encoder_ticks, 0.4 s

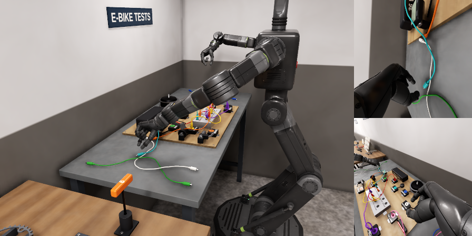R joints 62 76 -54 78 127 -78 -20, 431 -398 1114, -29 50 -82, 86 50 0, 11, tips 15 29 125, 15 65 126, 6 44 74, -10 41 66, -21 39 60. L joints 59 67 -93 95 12 -30 30, 514 419 875, 36 49 -79, -81 59 0, 10, tips 15 -29 124, 15 -64 126, 6 -44 74, -10 -40 66, -22 -39 59. Torso joints 387. Base. Camera -58 1388 1421, 35 -87 -35, -93 -37 -2
2755,2908,1429,2936,3495,1161,1815,11,15,29,125,15,65,126,6,44,74,-10,41,66,-21,39,60,2723,2811,992,3126,2181,1704,2393,10,15,-29,124,15,-64,126,6,-44,74,-10,-40,66,-22,-39,59,387,0,0,2048

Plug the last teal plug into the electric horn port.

2755,2908,1429,2936,3495,1161,1815,11,15,29,125,15,66,126,6,44,73,-10,41,66,-21,38,59,2615,2774,1048,3122,1942,1622,2512,10,15,-28,124,16,-64,125,6,-44,74,-10,-40,65,-21,-39,59,387,0,0,2048
